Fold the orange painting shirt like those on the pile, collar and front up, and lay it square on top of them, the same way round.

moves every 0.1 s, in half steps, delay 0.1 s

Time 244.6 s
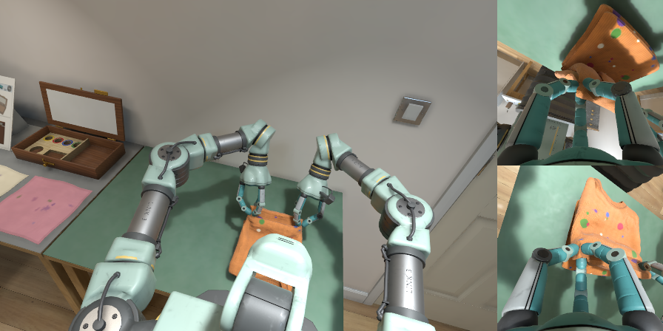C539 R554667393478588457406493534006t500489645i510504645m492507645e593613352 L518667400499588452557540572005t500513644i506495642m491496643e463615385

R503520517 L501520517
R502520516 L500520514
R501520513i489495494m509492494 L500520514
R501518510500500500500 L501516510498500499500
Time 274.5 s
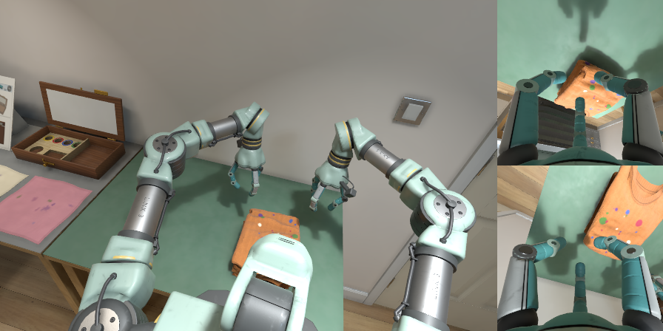C539 R569653400492599491403494523050t500467647i528516647m472517647e607598342 L513659421502599486564510576050t500533647i528484647m471483646e457605383

R517466478507492497500 L482466491508506498500
R514472478506492499500 L484470492506506499500
R512478482 L487474494506506499500
R509484487503496499500 L492482494
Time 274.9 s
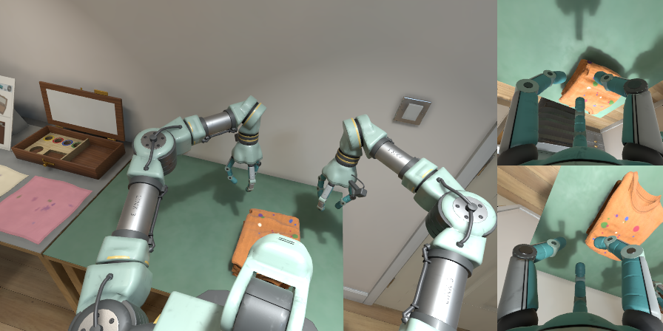C539 R572648397493600494402494518050t500467647i528516647m472517647e611595338 L510654420503599490566506574050t500533647i528484647m471483646e453603382

hold
R501494496500498500500 L498496496500500500500
hold
R499498497
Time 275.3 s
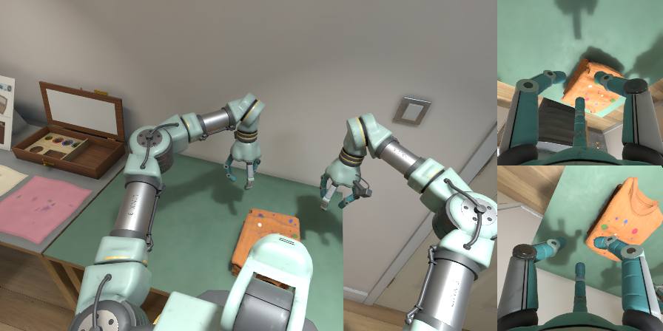C539 R573647396493600495402494517050t500467647i528516647m472517647e611595337 L510653420503600491567505574050t500533647i528484647m471483646e452602382

hold
Lt500501500i501499500m499500500
L507500500500496500500
L514504504500492500500t500502500i502499500m498499500
L524508507501486503500
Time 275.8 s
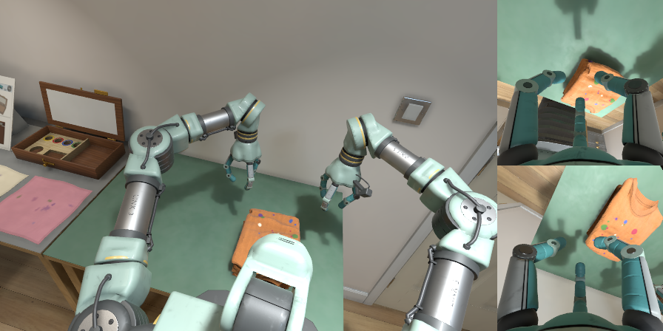C539 R573647396493600495402494516050t500467647i528516647m472517647e611595337 L510653421503599490566505575052t500534647i529483647m471483647e453602382

L531512511501482503500t500503500i503499500m497498500
L538518511502480504500i502499500
L542522513502478504500t500503500i503498500m497498500
L544526513502476504500
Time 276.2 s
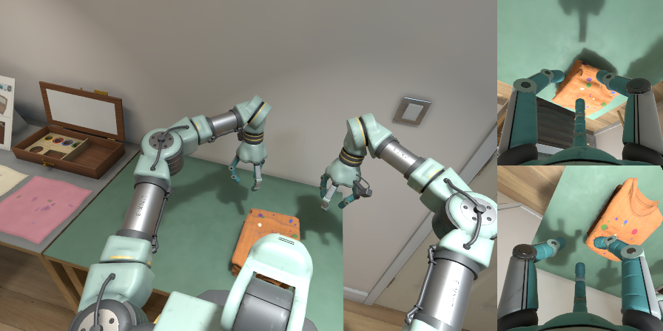C539 R573647396493600494402494517050t500467647i528516647m472517647e611595337 L516656423502600491558506581058t500537647i532482647m468481647e460604383

L546528514502474504500t500503500i502498500m498499500
L547532512502472504500t500502500
L548536511502472504500
L547540510502472504500i501500500
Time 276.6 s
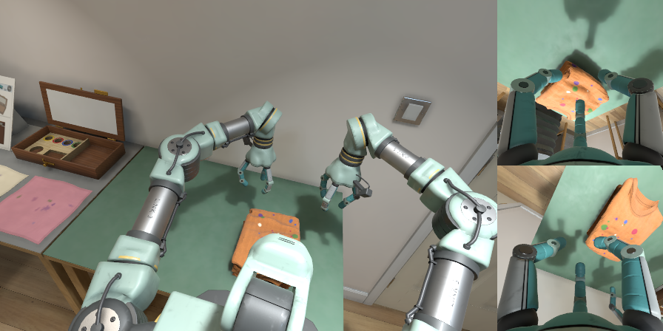C539 R573647396493600494402494517050t500467647i528516647m472517647e611595337 L524661425501600492545507589062t500540647i534480647m466480647e470608383

L546542507502474504500
L544544506502474504500
L544546503504474505500
L542550502505474503500
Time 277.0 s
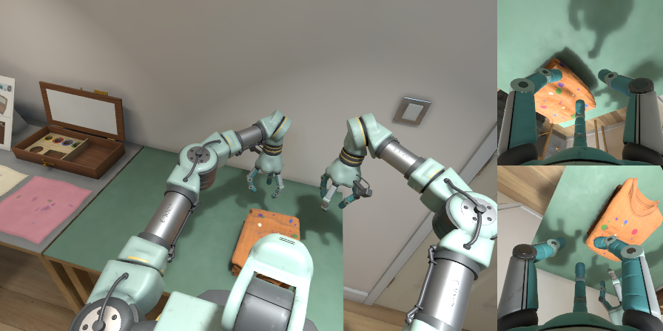C539 R573647396493600495402494517050t500467647i528516647m472517647e611595337 L531669427500600493531507595063t500540647i534480647m466480647e481613381

L539552500505476503500
L530552498503480502500
L522550496
L514546493502492501500
